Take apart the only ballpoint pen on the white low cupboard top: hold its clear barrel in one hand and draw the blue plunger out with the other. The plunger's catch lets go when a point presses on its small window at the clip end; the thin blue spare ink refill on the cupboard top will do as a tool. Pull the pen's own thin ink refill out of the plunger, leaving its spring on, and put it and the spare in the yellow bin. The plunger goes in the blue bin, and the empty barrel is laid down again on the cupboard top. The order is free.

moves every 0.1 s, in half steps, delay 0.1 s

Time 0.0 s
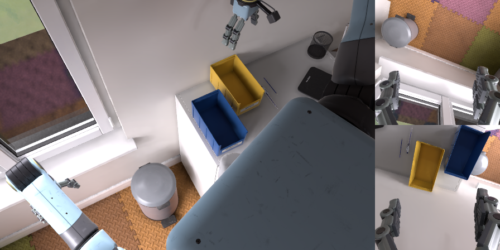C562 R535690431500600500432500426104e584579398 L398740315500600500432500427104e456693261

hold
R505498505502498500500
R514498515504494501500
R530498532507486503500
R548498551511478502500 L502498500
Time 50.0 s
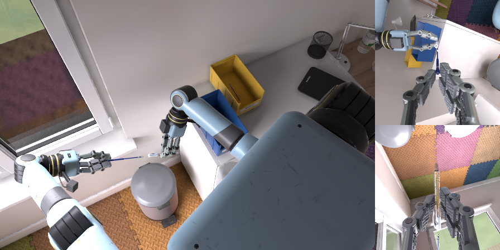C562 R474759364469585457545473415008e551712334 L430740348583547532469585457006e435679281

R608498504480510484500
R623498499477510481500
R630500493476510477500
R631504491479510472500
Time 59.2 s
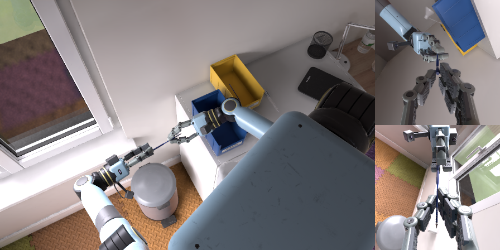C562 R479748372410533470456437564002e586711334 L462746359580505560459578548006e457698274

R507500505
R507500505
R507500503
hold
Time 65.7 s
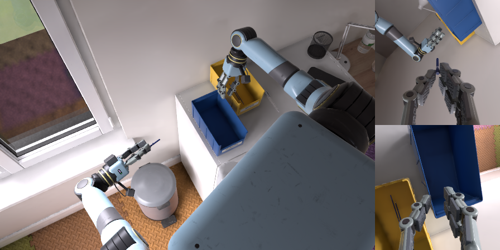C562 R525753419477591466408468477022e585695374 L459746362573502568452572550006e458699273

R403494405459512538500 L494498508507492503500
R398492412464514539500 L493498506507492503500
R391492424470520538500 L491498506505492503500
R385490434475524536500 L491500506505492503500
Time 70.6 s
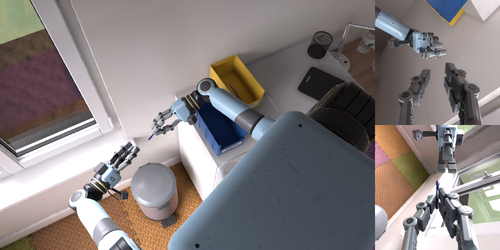C562 R466747379421539452445421527004e564710348 L448747359562497579439562550025e457702268

R572522510539474473500 L483500477
R577522515540474470500 L493500489
R581518523540476468500
R581508531542478466500
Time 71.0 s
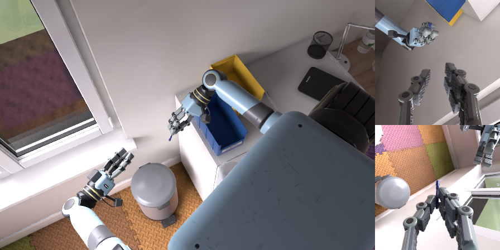C562 R482752382440567456428431493004e571709350 L444747355562497579439562550025e456702264

R581498539544480466500
R580488546544484466500
R587484548541486464500
R596486544538490461500
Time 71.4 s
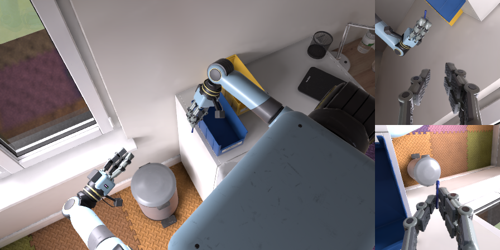C562 R499751391465590475416458465004e578708352 L445747355562497579439562550025e456702264

R599492537534494460500
R592498526526496461500
R575502516518498469500
R551504509512500479500
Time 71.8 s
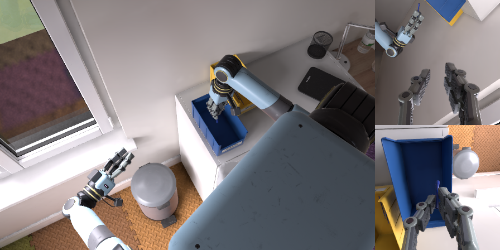C562 R519750398492600496411491455004e585707352 L445747355562497579439562550025e456702264

R530502504507500486500
hold
hold
hold
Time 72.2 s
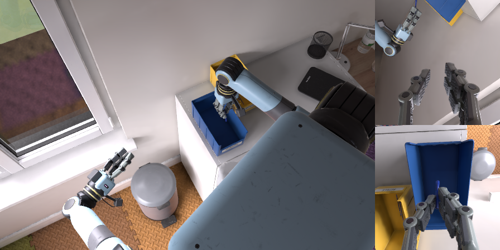C562 R525750399500600500411500455004e587707351 L445747355562497579439562550025e456702264

hold
R500516500
R500534498
R502556498
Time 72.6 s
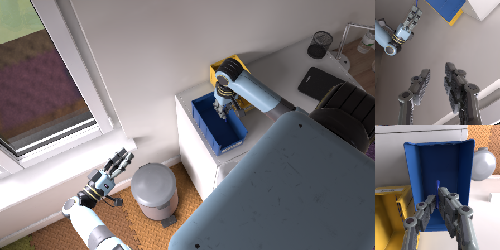C562 R525753399501600500411500455004e587707351 L445747355562497579439562550025e456702264

R502574498
R502586498
R502584498
R500570498
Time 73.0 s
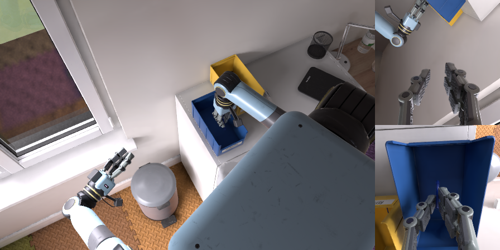C562 R525769399501600499411500455004e584709346 L445747355562497579439562550025e456703264

R500554500
R500538500
R502526500500500502512
R500512498
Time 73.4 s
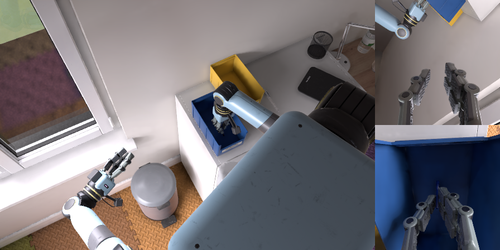C562 R525780399500600500411500455005e581711343 L445747355562497579439562550025e456703264

R500504498500500500500
hold
hold
hold
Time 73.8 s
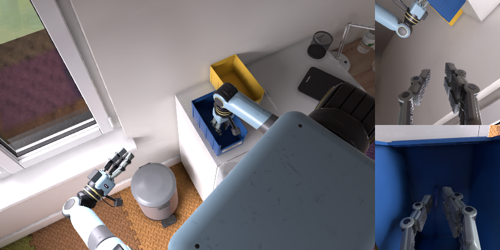C562 R525781399500600500411500455018e580711343 L445747355562497579439562550025e456702264

hold
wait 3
R502484500500500500512
R500466500
R500442502
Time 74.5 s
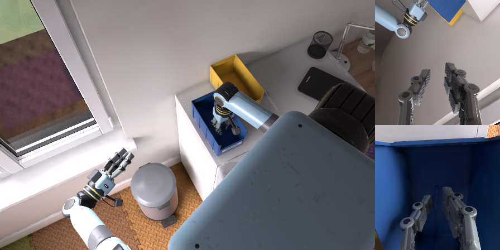C562 R525779399500600500411500455021e581711343 L445747355562497579439562550025e456702264

R500422502
R500412502
R500414502
R498434502
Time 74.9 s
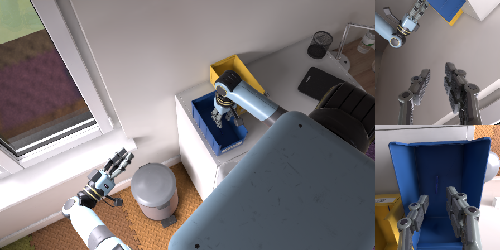C562 R525762399500600500411500455030e585709346 L445747355562497579439562550025e456702264

R498458502
R500480500
hold
hold
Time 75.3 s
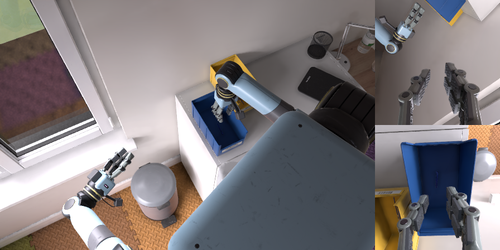C562 R525754399500600500411500455030e587708349 L445747355562497579439562550025e456702264

hold
hold
R500498500
hold
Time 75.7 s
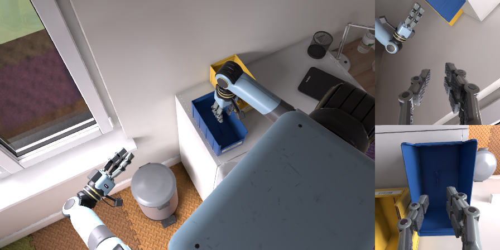C562 R525754399500600500411500455030e587708349 L445747355562497579439562550025e456702264

hold
hold
hold
hold
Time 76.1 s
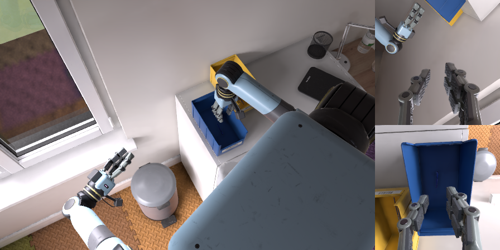C562 R525754399500600500411500455030e587708349 L445747355562497579439562550025e456702264

done
